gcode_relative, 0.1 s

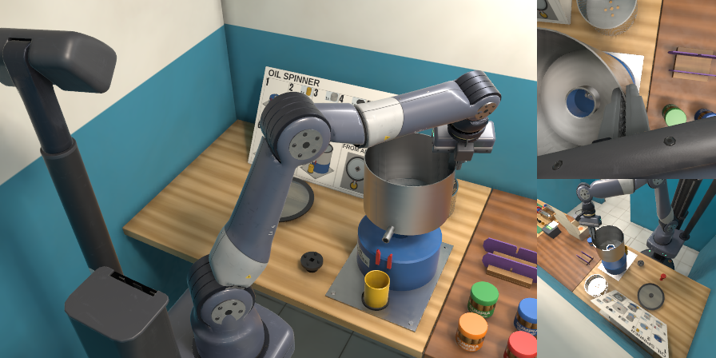R 512 -305 317, 32 12 -94, 39 -92 1, 3. Base. Camera -459 -487 1065, 64 43 -63, 51 -86 -7

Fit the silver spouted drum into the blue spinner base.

G91 G1 X0.2 Y2.2 Z-10.0 A0.5 B0.2 C-0.7 S0.5
